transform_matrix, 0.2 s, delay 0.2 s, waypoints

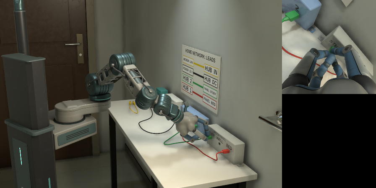R 327 -609 50, 64 -39 -66, -52 -85 0, 1, tips 0 -9 157, 22 0 157, 0 11 157, 12 0 137. Base. Camera -941 -1350 666, 72 63 -28, 66 -75 0
matrix: 0.557 -0.523 0.645 0.327 -0.346 -0.852 -0.393 -0.609 0.755 -0.004 -0.656 0.050; gripper: 0.001; thumb: 0.000 -0.009 0.157; index: 0.022 0.000 0.157; middle: 0.000 0.011 0.157; ring: 0.012 0.000 0.137
base: 0.000 0.000 0.000

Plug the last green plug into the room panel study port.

matrix: 0.550 -0.528 0.647 0.325 -0.328 -0.849 -0.413 -0.607 0.768 0.015 -0.641 0.048; gripper: 0.000; thumb: 0.000 0.003 0.151; middle: 0.000 -0.005 0.148; ring: 0.011 0.000 0.137
base: 0.001 0.000 0.003
